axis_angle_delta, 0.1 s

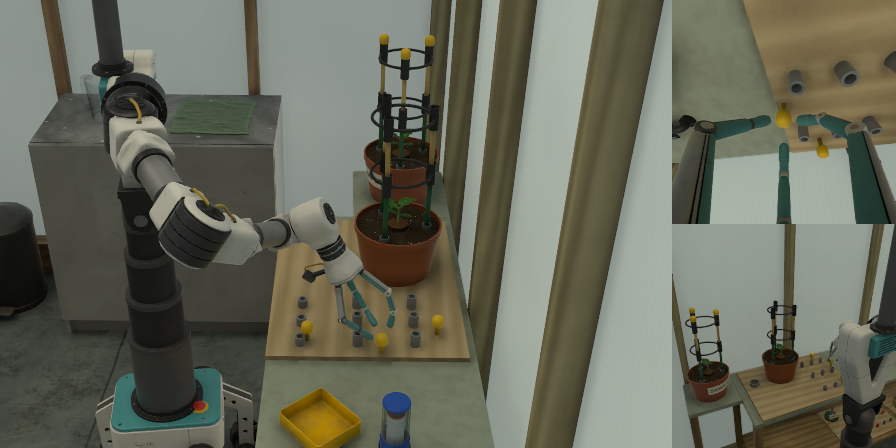R 517 -360 884, 45 -15 -88, 69 68 24, 43, tips 0 -28 199, 24 13 200, -24 14 199. Base. Camera 255 -1845 2074, 10 85 -52, 99 -11 0

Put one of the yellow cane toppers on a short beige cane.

position: 0.7 -0.3 -2.6; rotation: -0.06 -1.00 -0.04 0.5; gripper: 3.4; thumb: 0.0 0.3 0.0; index: -0.5 -0.2 0.0; middle: 0.4 -0.2 0.0
